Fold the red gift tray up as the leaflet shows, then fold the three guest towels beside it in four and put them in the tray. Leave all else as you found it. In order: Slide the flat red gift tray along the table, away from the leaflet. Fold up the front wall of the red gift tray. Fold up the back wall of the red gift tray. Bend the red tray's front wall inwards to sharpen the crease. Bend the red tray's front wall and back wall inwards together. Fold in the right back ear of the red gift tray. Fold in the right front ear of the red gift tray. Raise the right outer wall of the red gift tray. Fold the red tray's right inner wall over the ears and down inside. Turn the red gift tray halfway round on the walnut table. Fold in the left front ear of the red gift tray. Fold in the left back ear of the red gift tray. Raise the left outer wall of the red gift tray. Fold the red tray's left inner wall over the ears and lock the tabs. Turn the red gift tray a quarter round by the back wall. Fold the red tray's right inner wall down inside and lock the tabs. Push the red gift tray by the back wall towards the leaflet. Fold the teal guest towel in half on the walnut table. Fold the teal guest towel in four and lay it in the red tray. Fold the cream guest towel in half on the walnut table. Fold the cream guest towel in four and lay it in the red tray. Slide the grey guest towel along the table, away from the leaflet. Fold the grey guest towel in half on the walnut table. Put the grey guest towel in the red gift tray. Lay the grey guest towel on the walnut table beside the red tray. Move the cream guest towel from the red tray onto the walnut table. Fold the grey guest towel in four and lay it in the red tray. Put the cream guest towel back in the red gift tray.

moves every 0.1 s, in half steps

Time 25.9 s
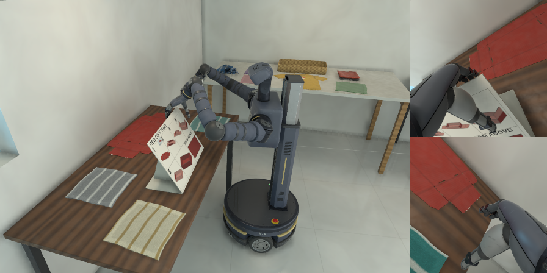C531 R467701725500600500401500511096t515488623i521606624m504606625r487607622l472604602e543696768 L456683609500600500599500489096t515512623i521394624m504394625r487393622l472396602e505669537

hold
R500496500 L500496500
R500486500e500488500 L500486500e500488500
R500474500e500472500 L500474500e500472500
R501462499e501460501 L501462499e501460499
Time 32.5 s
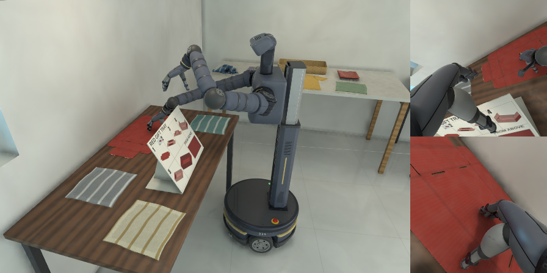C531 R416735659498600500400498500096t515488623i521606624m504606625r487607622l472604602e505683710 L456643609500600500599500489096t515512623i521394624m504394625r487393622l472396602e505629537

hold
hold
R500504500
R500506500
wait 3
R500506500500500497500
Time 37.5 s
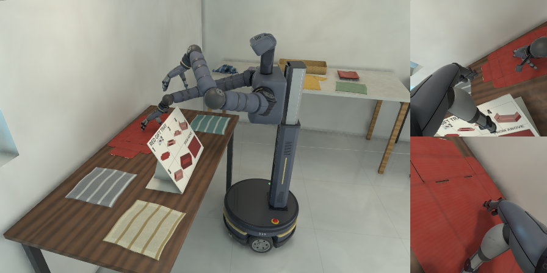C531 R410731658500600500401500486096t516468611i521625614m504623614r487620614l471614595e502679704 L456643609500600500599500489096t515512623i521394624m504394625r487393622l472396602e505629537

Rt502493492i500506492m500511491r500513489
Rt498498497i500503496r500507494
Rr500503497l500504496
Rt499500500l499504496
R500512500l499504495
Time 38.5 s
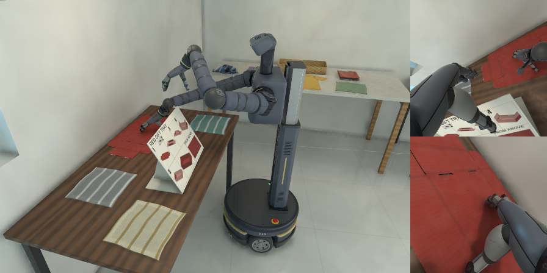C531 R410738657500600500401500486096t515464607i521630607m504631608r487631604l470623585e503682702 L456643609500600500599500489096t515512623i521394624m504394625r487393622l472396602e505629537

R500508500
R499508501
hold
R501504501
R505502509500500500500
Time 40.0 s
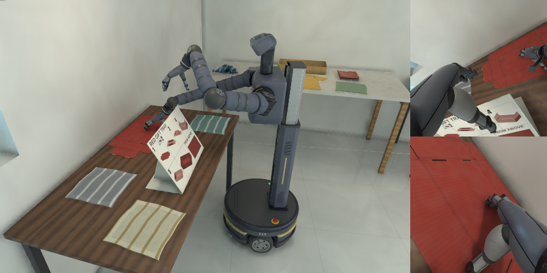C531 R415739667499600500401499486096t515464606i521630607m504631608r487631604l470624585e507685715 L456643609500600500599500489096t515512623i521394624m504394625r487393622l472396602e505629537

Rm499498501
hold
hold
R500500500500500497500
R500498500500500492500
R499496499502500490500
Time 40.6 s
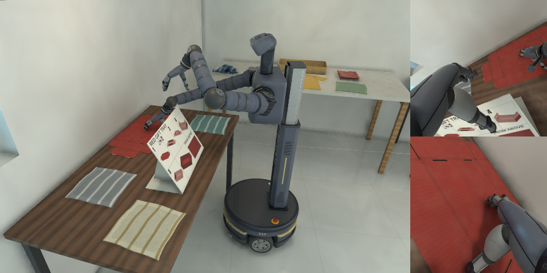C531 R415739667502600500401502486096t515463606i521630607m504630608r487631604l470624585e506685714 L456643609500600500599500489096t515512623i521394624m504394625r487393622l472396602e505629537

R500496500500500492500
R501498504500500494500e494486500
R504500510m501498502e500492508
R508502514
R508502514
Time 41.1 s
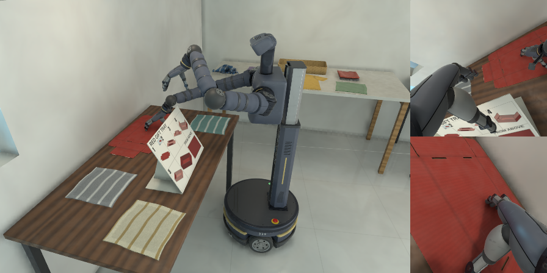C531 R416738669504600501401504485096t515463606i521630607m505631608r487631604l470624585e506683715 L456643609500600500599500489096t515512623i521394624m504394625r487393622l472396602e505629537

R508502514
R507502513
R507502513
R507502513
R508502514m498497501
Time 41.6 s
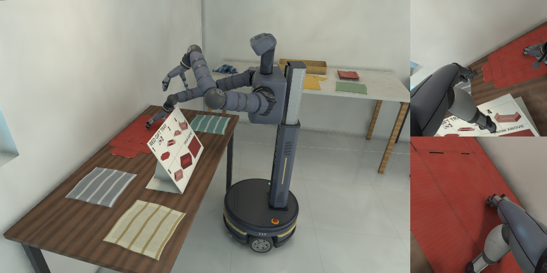C531 R418738672504600501401504485096t515463606i521630607m505631608r487631604l470624585e507684719 L456643609500600500599500489096t515512623i521394624m504394625r487393622l472396602e505629537

R508502512
R505502509
hold
hold
hold
R506484478500504500500
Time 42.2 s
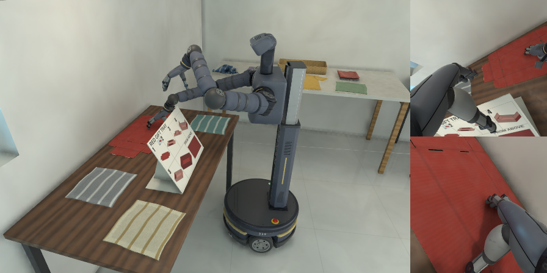C531 R418738673504600501401504485096t515463606i521630607m504630608r487631604l470624585e508684721 L456643609500600500599500489096t515512623i521394624m504394625r487393622l472396602e505629537

R514472457498506504500
R519482438498506507500m500500501
R521504440500506506500m501502500
R514510459500504503500m501502499
hold
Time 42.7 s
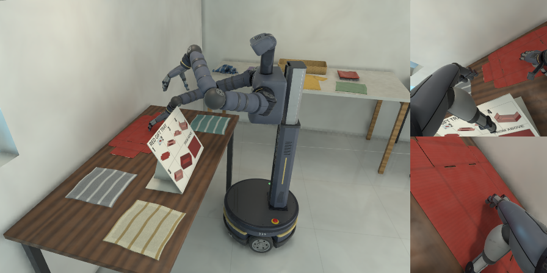C531 R423736661500600500400500491096t515463606i521630607m504630609r487631604l470624585e507686717 L456643609500600500599500489096t515512623i521394624m504394625r487393622l472396602e505629537

hold
hold
hold
Rt517512507i501502499m500502500
Rt547538510i503505497m500506501r499503500l499501499
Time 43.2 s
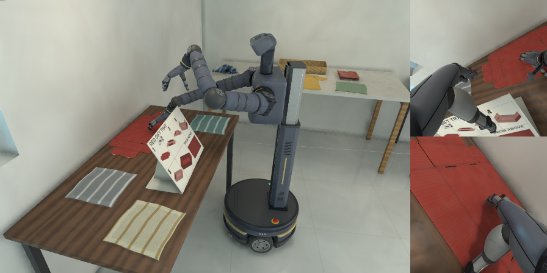C531 R423736661500600500400500491096t518465608i521630607m504631608r487631604l470624585e507686717 L456643609500600500599500489096t515512623i521394624m504394625r487393622l472396602e505629537

Rt564572498i504509494m500516498r498506498l496501499
Rt549596475i504511492m500520493r496511495l493500500
Rt505600460i503507495m500512496r496510494l492499500
Rt479571467i502504496
Rt472538482m500501500
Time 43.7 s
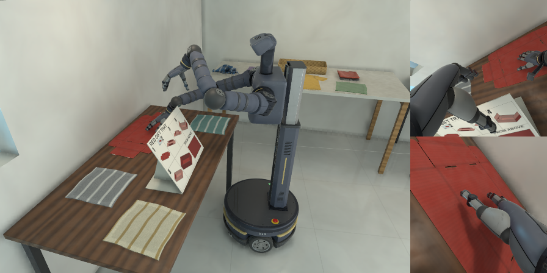C531 R423736661500600500400500491041t575591578i526642598m504651604r483644598l462622586e507686717 L456643609500600500599500489096t515512623i521394624m504394625r487393622l472396602e505629537

Rt482512497m500502498l499500500
R500502500500500503500t490505500
R499510501500500508500
R499520501499500514500l499501499
R500526503498500518500e512518516
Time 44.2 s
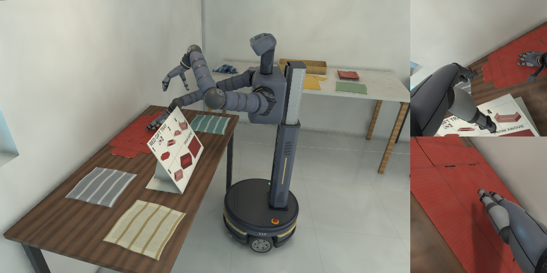C531 R422738661495600500401495491029t556604575i527643597m504653602r482645597l461622586e509688719 L456643609500600500599500489096t515512623i521394624m504394625r487393622l472396602e505629537

R499528501498500518500t501500500
R498528504498500518500l500501499
R499524501498500518500
R500520500500500511500
R500516500t499500500
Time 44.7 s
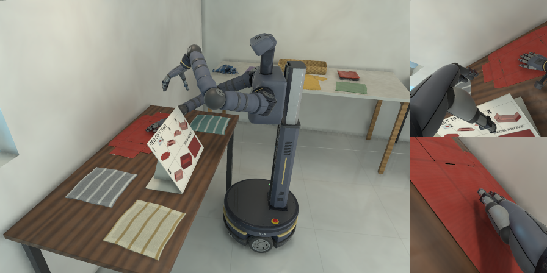C531 R421745661480598498403479491030t557604574i527643597m504653602r482645597l460623585e513693721 L456643609500600500599500489096t515512623i521394624m504394625r487393622l472396602e505629537

R500514500
R500512503
R504508507
R508506514m501499502
R509504519m500498503
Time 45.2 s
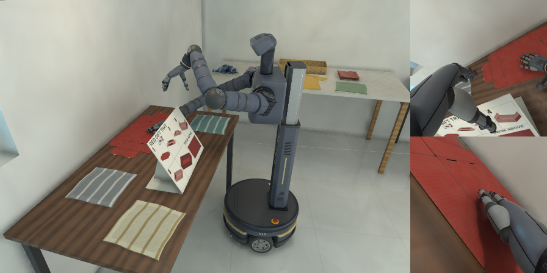C531 R422747663479598498403479491031t556604574i527644596m505655599r483645597l460623585e514695722 L456643609500600500599500489096t515512623i521394624m504394625r487393622l472396602e505629537

R509502519
R511502517m499497504
R511502520m498497504
R509502519499500499500i499499501m498496504
R509502519m498495505
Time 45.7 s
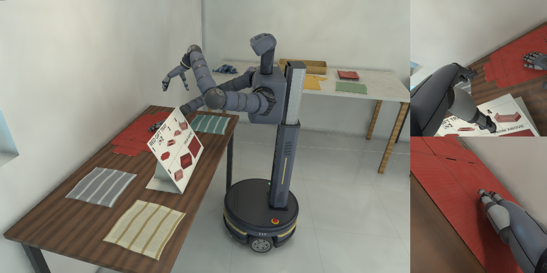C531 R424747667478598498403478490031t556604574i527644597m506655600r483645597l460623585e516695727 L456643609500600500599500489096t515512623i521394624m504394625r487393622l472396602e505629537

R509502519
R511504517m497496503
R508504512m497497503
Rm497496504
hold
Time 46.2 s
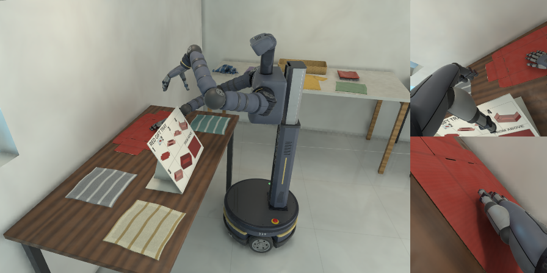C531 R426747670478598498403478490030t556604574i526643597m504654601r482645597l460623585e518695730 L456643609500600500599500489096t515512623i521394624m504394625r487393622l472396602e505629537

Ri501500500
R501504504
R506504516m498496505
R513504526e509490524
R517504533e513490529
R517504533500500497500
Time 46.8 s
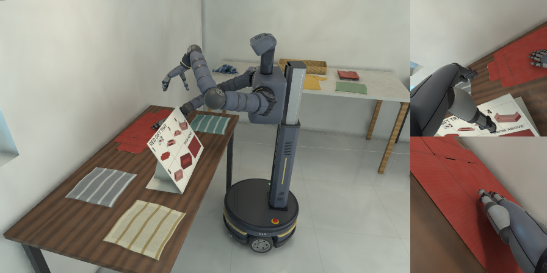C531 R429747676478598498403478490030t556604574i527643597m504654601r482645597l460623585e520694735 L456643609500600500599500489096t515512623i521394624m504394625r487393622l472396602e505629537

R519504532
R517504533
R517502533m498495506
R517502533
R519504532500500497500
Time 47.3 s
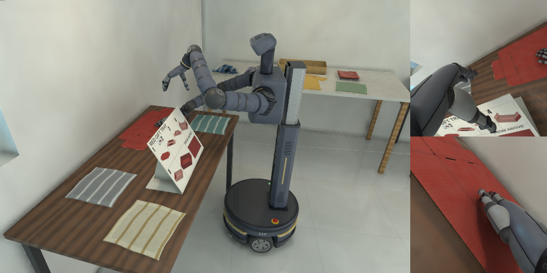C531 R433747684478598498403478490030t556604574i527643597m504654601r482645597l460623585e525693742 L456643609500600500599500489096t515512623i521394624m504394625r487393622l472396602e505629537

R519504532
R517504533
R517504533
R517504533m499495505
R519504532
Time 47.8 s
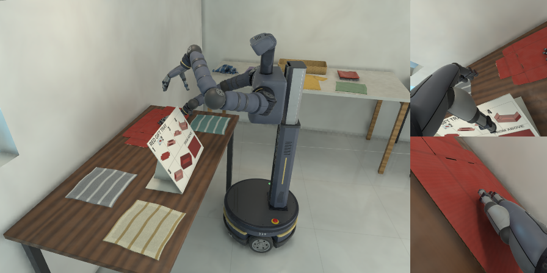C531 R438747692478598498403478489030t556604574i527643597m504654601r482645597l460623585e531692749 L456643609500600500599500489096t515512623i521394624m504394625r487393622l472396602e505629537

R519504532500500497500m499495506
R517504533m499495506
R517504533e517484525
R517504533
R519504532500500497500
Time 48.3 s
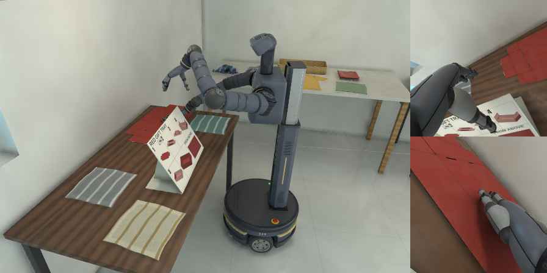C531 R442747700478598498403478489030t556604574i527643597m505654602r482645597l460623585e536689755 L456643609500600500599500489096t515512623i521394624m504394625r487393622l472396602e505629537

R519504532
R517504533
R516504532m498494505
R511504520
Rm498495504
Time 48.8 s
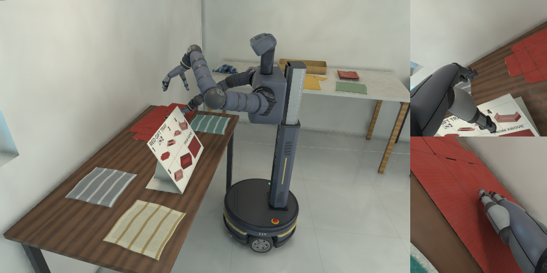C531 R445747707478598498403478488029t556604574i527643597m504653602r482645597l460623585e542687760 L456643609500600500599500489096t515512623i521394624m504394625r487393622l472396602e505629537

Rm498494505
R500504500500500497500m498496505
Rm499497504
R503504503
R508504514m499495506
R513504526500498497500m499495506
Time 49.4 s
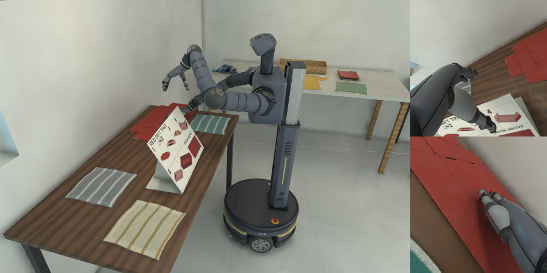C531 R446747709478598498403478488030t556604574i527643597m504654601r482645597l460623585e543687760 L456643609500600500599500489096t515512623i521394624m504394625r487393622l472396602e505629537

R516504532
R517504533
R517504533m499494506
R517504533500498497500
R516504532
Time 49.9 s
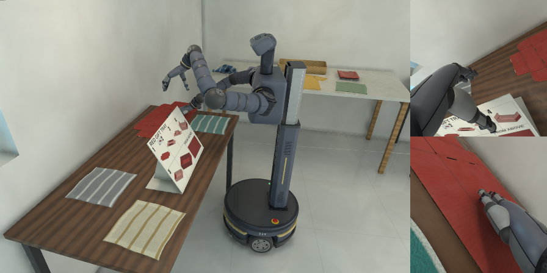C531 R451747717478598498404478486030t556604574i527643597m505653602r482645597l460623585e549684765 L456643609500600500599500489096t515512623i521394624m504394625r487393622l472396602e505629537

R517504533
R517504533500498497500
R517506533m498495505
R517504533
R517504533499500496500
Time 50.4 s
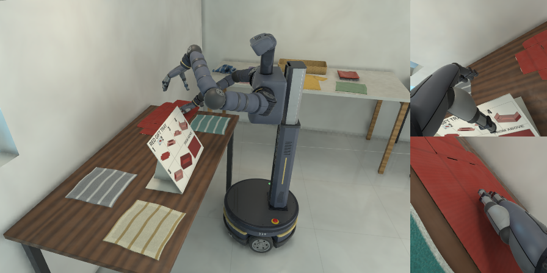C531 R455747726478598497404478484029t556604574i527643597m505653602r482645597l460623585e554680769 L456643609500600500599500489096t515512623i521394624m504394625r487393622l472396602e505629537

R517504533
R517506533500498497500
R517506533
R517504533
R517504533499500499500m498495506
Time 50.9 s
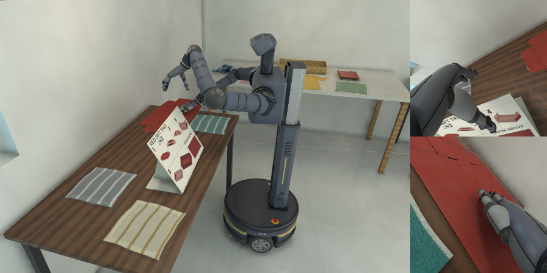C531 R459747734478598497404478483029t556604574i527643597m504653602r482645597l460623585e560676771 L456643609500600500599500489096t515512623i521394624m504394625r487393622l472396602e505629537

R516504532500498497500
R513504523m498496505
R509504519
R508506514
R507504513e500486503
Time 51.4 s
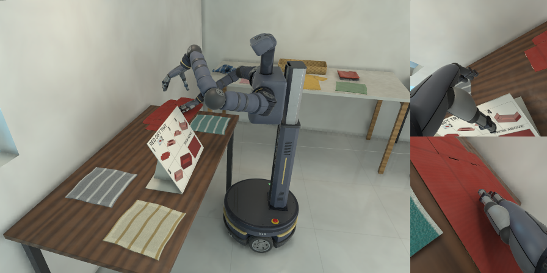C531 R462747739478598497404478482030t556604574i527643597m504654602r482645597l460623585e563673773 L456643609500600500599500489096t515512623i521394624m504394625r487393622l472396602e505629537

R504504510m499495505e500486503
R503504506500500497500e497496500
Rm499496504
hold
R500500500m499495505
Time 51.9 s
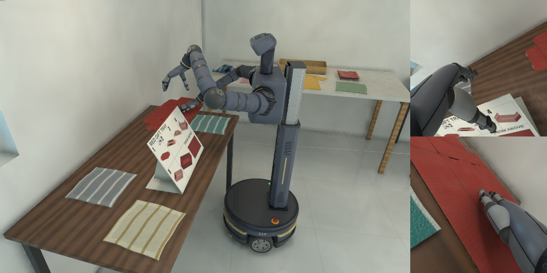C531 R462747740479598496404478481030t556604574i527643597m504654602r482645597l460623585e563672773 L456643609500600500599500489096t515512623i521394624m504394625r487393622l472396602e505629537

R501482499499504496500
R503458494500506494500
R506440489500508494500m500497503
R511432482499508496500m501503497
R515428475499508496500m501504496
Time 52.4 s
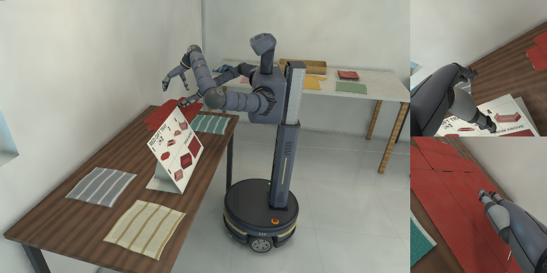C531 R464734738482598497402482487028t556604574i527643597m504650605r482645597l460623585e566668775 L456643609500600500599500489096t515512623i521394624m504394625r487393622l472396602e505629537

R520428465500508494500m501504496
R526432457500510494500
R532434449500510494500
R537440443500510494500
R539444439500510494500
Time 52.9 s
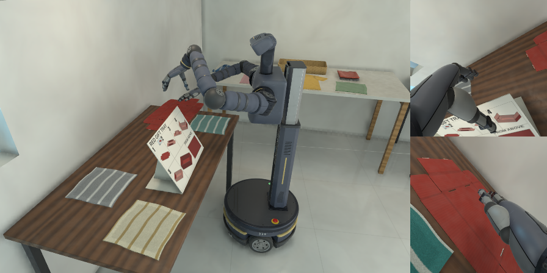C531 R473716725487599499401487496030t556604574i527643597m504653602r482645597l460623585e568664775 L456643609500600500599500489096t515512623i521394624m504394625r487393622l472396602e505629537

R540450438500510494500
R542454436502510493500
R542460436502510493500e465496494
R539466436500510494500e456496491
R538470441500508494500
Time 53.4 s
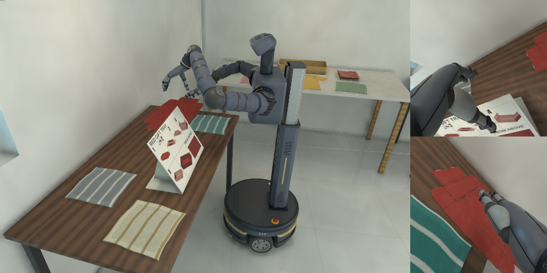C531 R484705708491600501401491506030t556604574i527643597m504653602r482645597l460623585e560663774 L456643609500600500599500489096t515512623i521394624m504394625r487393622l472396602e505629537

R537472443500508494500
R533476447500506494500
R527482456499506496500
R517490474
hold
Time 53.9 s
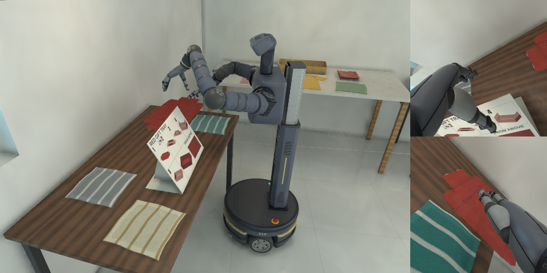C531 R491700698494600501401494511030t556604574i527643597m504653602r482645597l460623585e548663770 L456643609500600500599500489096t515512623i521394624m504394625r487393622l472396602e505629537

hold
hold
hold
B500500497
B500500492
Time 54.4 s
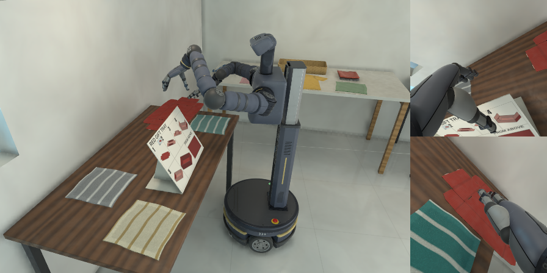C531 R491700698495600501401494511030t556604574i527643597m504653602r482645597l460623585e549663770 L456643609500600500599500489096t515512623i521394624m504394625r487393622l472396602e505629537

B500500485
B500500479
B500500473
B500500467
R501500501 L501500501 B500500461
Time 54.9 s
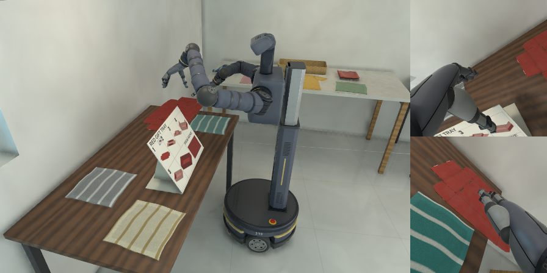C531 R497700708495600501402494521030t556604574i527643597m504653602r482645597l460623585e560663773 L454643622500600500598500479096t515512623i521394624m504394625r487393622l472396602e497629545

B500500456
B500500452
B500500447
L499500501 B500500442
B500500437
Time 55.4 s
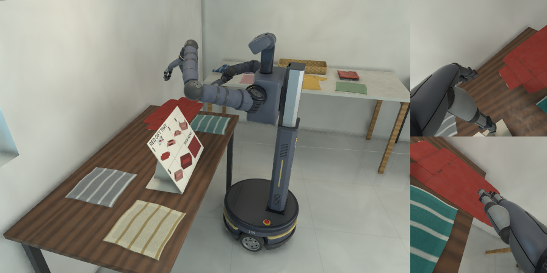C531 R513700725495600502408494539030t556604574i527643597m504653602r482645597l460623585e586663777 L454643650500600500592500461096t515512623i521394624m504394625r487393622l472396602e481629564

R501500501 B500500433
L501498501 B500500429
B500500426
B500500423
B500500421
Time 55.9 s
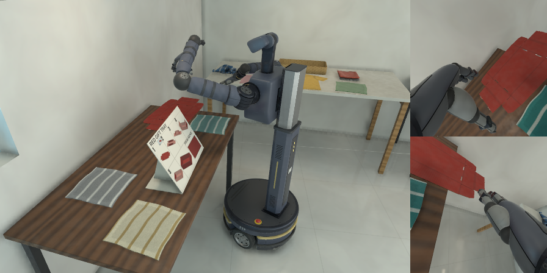C531 R540700743496600503422495563030t556604574i527643597m504653602r482645597l460623585e624663773 L463643687500600500578500437096t515512623i521394624m504394625r487393622l472396602e466629596

B500500418
B500500416
L503500500 B500500415
B500500414
B500500413
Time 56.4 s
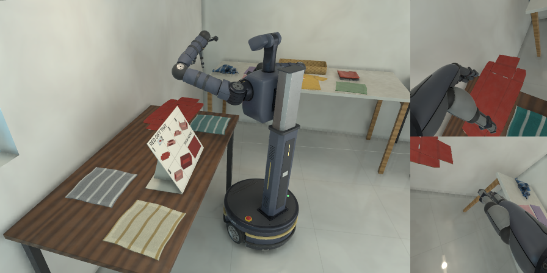C531 R576701754497600505446495584030t556604574i527643597m504653602r482645597l460623585e664663757 L485643725500600500554500416096t515512623i521394624m504394625r487393622l472396602e460629637

B500500413
B500500413
B500500414
B500500415
B500500417
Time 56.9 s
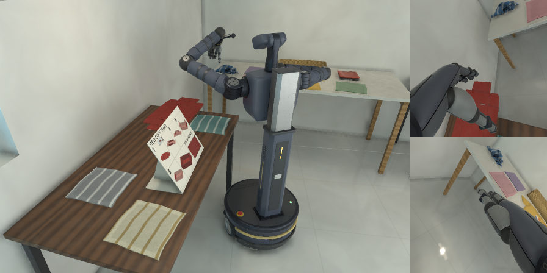C531 R614701753498600505475495597030t556604574i527643597m504653602r482645597l460623585e699663727 L519643754500600500525500403096t515512623i521394624m504394625r487393622l472396602e467629679

B500500418
B500500421
B500500424
B500500428
B500500431
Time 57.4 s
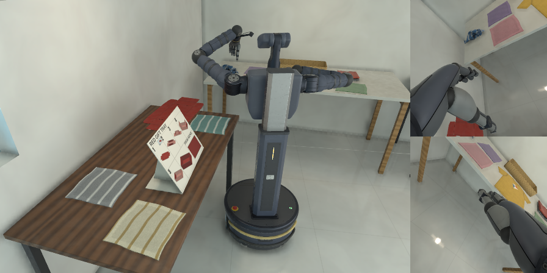C531 R646701742500600506503494600030t556604574i527643597m504653602r482645597l460623585e721663693 L555643770500600500497500400096t515512623i521394624m504394625r487393622l472396602e484629714

B500500435
L497500500 B500500439
B500500443
B500500448
B500500453
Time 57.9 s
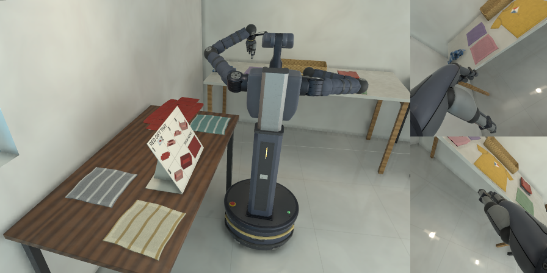C531 R667701728501600505525494597030t556604574i527643597m504653602r482645597l460623585e730663663 L584643775500600500475500403096t515512623i521394624m504394625r487393622l472396602e504629735

B500500459
B500500464
R499500501 L497500500 B500500470
B500500476
B500500482
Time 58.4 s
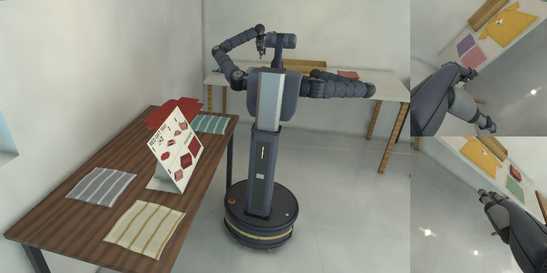C531 R677701719502600505536494593030t556604574i527643597m504653602r482645597l460623585e732663645 L600643775500600500464500407096t515512623i521394624m504394625r487393622l472396602e517629746

R497500500 L497500500 B500500488
B500500494
B504500498
B513500500
R500500503 B520500501
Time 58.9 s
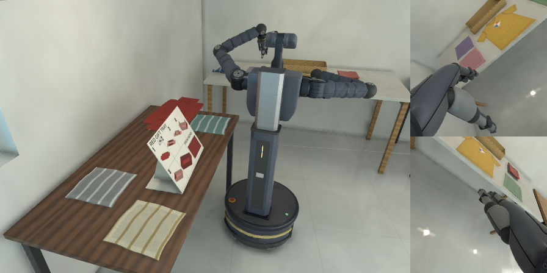C531 R679700720502600506537494593030t556604574i527643597m504653602r482645597l460623585e733663644 L603642777500600500463500407096t515512623i521394624m504394625r487393622l472396602e520629750

B516500501
L501502504
R497496494500500500500 B501500500
B501500500
B503500500
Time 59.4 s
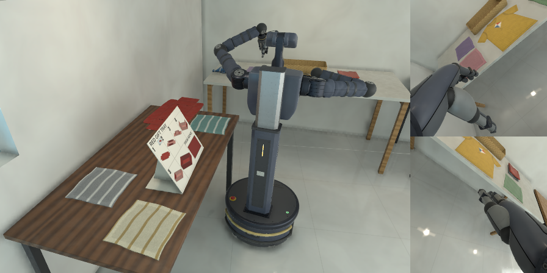C531 R680700723502600505537494593030t556604574i527643597m504653602r482645597l460623585e735663649 L604642780500600500463500407096t515512623i521394624m504394625r487393622l472396602e522629754

B504500500
B505500500
B505500500
B506500500
B507500500
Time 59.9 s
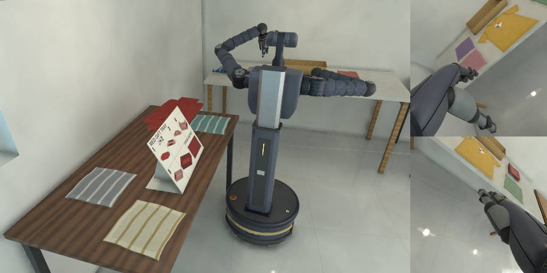C531 R682700726502600505537495593030t556604574i527643597m504653602r482645597l460623585e736663651 L605642783500600500463500407096t515512623i521394624m504394625r487393622l472396602e523629756

B508500500
B508500500
B509500500
B510500500
B510500500
